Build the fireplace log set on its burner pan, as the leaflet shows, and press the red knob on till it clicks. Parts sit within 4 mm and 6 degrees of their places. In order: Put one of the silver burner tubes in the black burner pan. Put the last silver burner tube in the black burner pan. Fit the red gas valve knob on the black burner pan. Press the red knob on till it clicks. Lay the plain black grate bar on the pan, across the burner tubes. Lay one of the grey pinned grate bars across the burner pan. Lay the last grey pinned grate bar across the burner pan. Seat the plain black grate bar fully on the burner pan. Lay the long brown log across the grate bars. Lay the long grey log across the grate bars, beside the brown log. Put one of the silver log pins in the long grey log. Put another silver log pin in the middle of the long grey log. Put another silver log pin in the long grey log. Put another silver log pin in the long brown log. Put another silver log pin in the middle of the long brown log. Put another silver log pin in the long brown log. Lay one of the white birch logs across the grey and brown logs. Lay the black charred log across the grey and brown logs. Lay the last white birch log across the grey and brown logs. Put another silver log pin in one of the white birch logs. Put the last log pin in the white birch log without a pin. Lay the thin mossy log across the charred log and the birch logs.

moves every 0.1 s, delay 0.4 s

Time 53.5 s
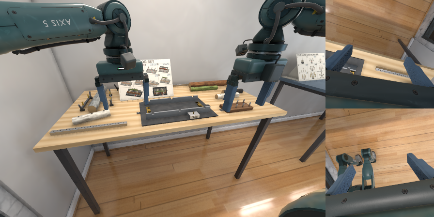C529 R557542327500600500596500528110e611499275 L471545334500600499404500471110e422502278 E484530

hold
R500498500 L500498500
R500493500e500493500 L500493500e500493500
R500486500e500485500 L500486500e500485500
R500480500e500480500 L500480500e500480500
R500475500e499478500 L500475500e501478500
R500473500e499477500 L500474500e501477500
R500477500e499477500 L500477500e500478500
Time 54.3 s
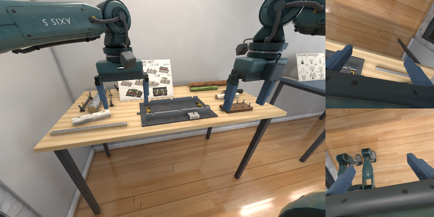C529 R557542327500600500596500528110e610500275 L471545334500600499404500471110e422503278 E484530

R500478500e499478500 L500478500e500478500
R500479500e500479500 L500479500e500479500
R500479500e500479500 L500478500e500479500
R500480500e500479500 L500480500e500479500
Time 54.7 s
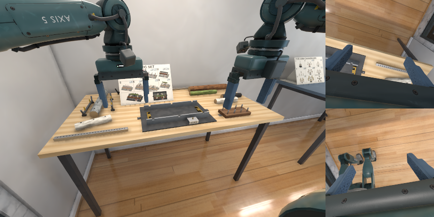C529 R557541327500600500596500528110e610500275 L471543334500600499404500471110e422502278 E484530

R500480500e500479500 L500481500e500479500
R500480500e500480500 L500481500e500480500
R500480500e500480500 L500479500e500480500
R500480500e500480500 L500479500e500480500
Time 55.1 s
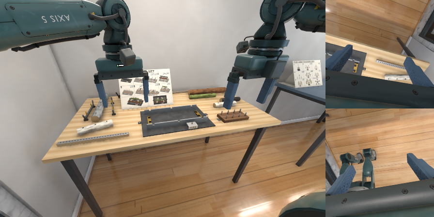C529 R557541327500600500596500528110e610500275 L471543334500600499404500471110e422502278 E484530

R500482500e501480500 L500482500e499480500
R500487500e502483501 L500487500e498482501
R500494500e502491501 L500494500e498490501
hold
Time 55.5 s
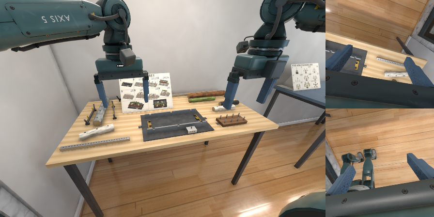C529 R557541327500600500596500528110e610500275 L471543333500600499404500471110e422502278 E484530

hold
hold
hold
R504507496500513500460 L490505490500491500460
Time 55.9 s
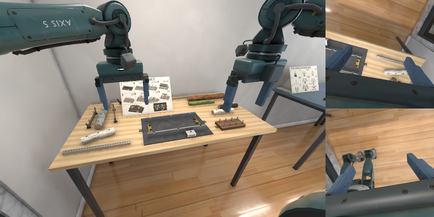C529 R557543327500600500596500528110e611500275 L471545333500600499404500471110e422502278 E484530

R509515493500526500460 L479511479500480500460
R512520490500533500460 L469516468500470500460
R513522489500536500460 L463520461500464500460e454494467
R513523488500537500460 L459522457500462500460e454495462
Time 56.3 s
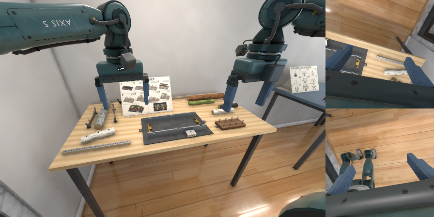C529 R557543327500600500596500526109e611500275 L471545333500600499405500470110e422502278 E484530

R513522488500537500462 L459522457500461500460e457498460
R513522489500537500500 L459522457500461500468e460501458
R514523490500537500500 L460523458499461500500e463504456
R514523489500538500500e510513485 L459523457499460500500e466508454
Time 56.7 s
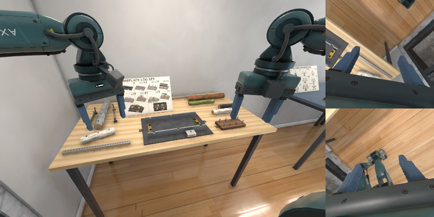C529 R562552322500600500597500477073e616505271 L457553319500600500428500431077e405500269 E484530

R513523489500538500500 L459522457500460500500e468513452
R513522488499538499500 L459522457500461500500e469519449
R514522488499538499500 L459523457499461500500e469532449
R514523489500538500500 L459523457499460500500e470548448
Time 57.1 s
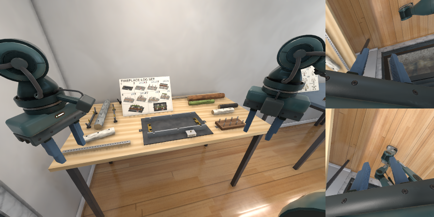C529 R568562318500600501570501429040e622513266 L439563300500600500478500402041e388500250 E484530

R513523489500537500500 L458522457499460501500e474559445
R514522489500537500500 L457522457499460501500
R493491502500489500500 L496501498499500501500
hold
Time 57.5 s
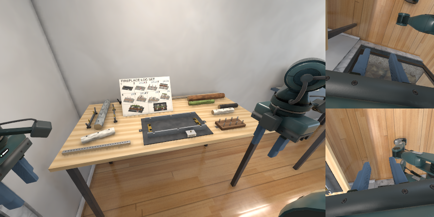C529 R574572313500600500522500402040e623513257 L422573282501600500535500406040e374510228 E484530

L498501500500500500500
hold
hold
R498499500 L498501500
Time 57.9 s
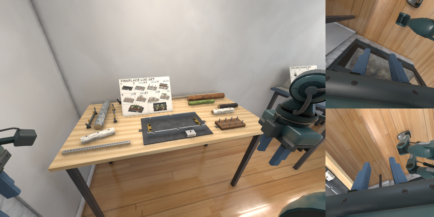C529 R575574312499600500508501400040e622510252 L419574278500600499545500411040e369516222 E484530

Le502495499
L498500500
Le502493498
hold
hold
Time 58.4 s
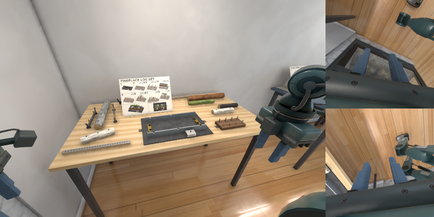C529 R575574312499600500510500401040e622511254 L419575278500600500545500411040e369516222 E484530

hold
hold
B501499500
B505497499
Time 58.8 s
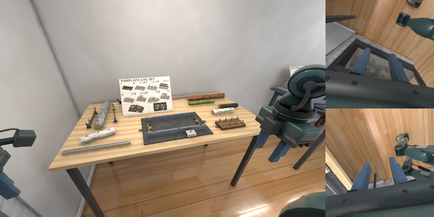C529 R575573312500600500510500401040e623512254 L419574278500600500545500411040e370514221 E484530

B512494499
B519489498
B526485498
B533481497
B539478496
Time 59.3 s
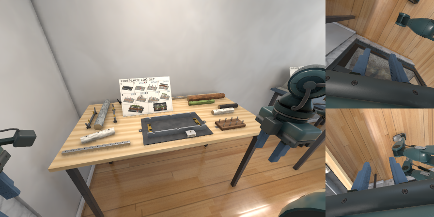C529 R575573312500600500510500401040e623512254 L419575278500600500545500411040e371514221 E484530

B544475496
B548473496
B553470495
B556468494
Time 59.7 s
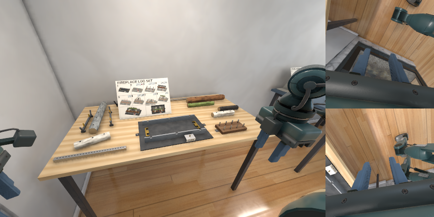C529 R575573312500600500510500401040e623512254 L419575278500600500545500411040e371514221 E484530

B559466494
B561465494
B562465494
B563464494
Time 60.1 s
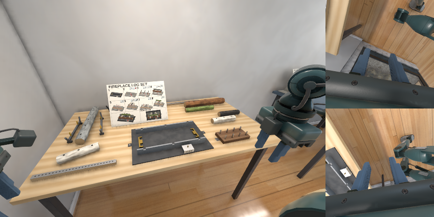C529 R575573312500600500510500401040e623512254 L419575278500600500545500411040e371514221 E484530

B563464494
B561465494
B559467495
B556468495
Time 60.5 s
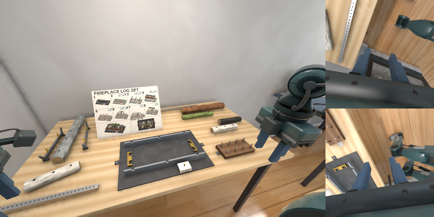C529 R575573312500600500510500401040e623512254 L419575278500600500545500411040e371514221 E484530

B552470495
B548473495
B543475496
B538478496
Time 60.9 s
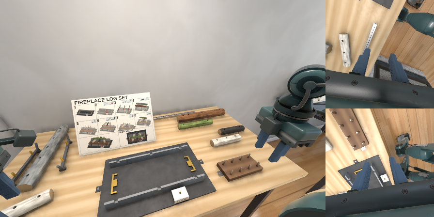C529 R575573312500600500510500401040e623512254 L419575278500600500545500411040e371514221 E484530

B532482497
B525486498
B518490498
B512494499
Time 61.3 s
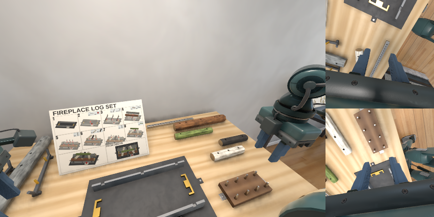C530 R575573312500600500510500401040e623511254 L419575278500600499545500411040e371514221 E484530

hold
hold
hold
hold
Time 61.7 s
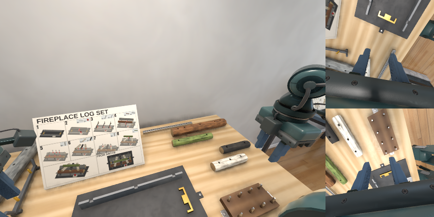C530 R575573312500600500510500401040e623512254 L419575278500600499545500411040e371514221 E484530

hold
R504507497500512500500 L490506490500491500500e492519487
R509515493500524500500 L479512478500480500500e486540472
R511519490500531500500 L468518467500470500500e487556455
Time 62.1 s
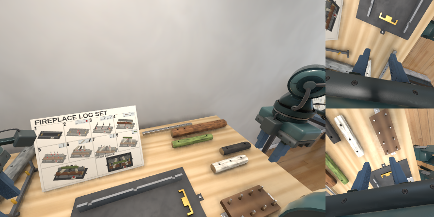C529 R575573312500600500510500401040e623512254 L419575278500600500545500411040e371514221 E484530

R512520490500534500500 L462521462500464500500
R513522489500535500500 L460523459500461500500
R513522489500536500500 L459523457500460500500e519564438
R513522490499536500500 L459523457500460500500e529546438
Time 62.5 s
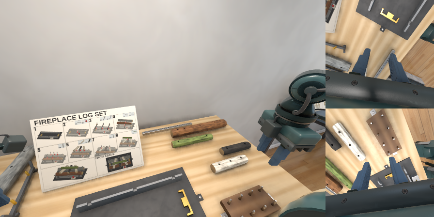C529 R577577310500600500493500400040e622509251 L415577273500600500557500418040e367522215 E484530

R513521490499535500500 L460522458499462501500e533525440
R511519491500530499500 L467518467499469501500e528509455
R509514493500524499500 L476512477499478501500e520501469
R505508497500514500500 L488506488499489501500e510499485
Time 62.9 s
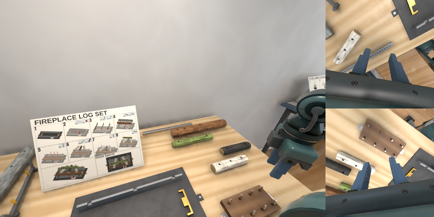C529 R582586306499600500445500417040e620504246 L399586257501600501592499460040e370551190 E484530

L496502496e503499494
Le499498501
hold
hold
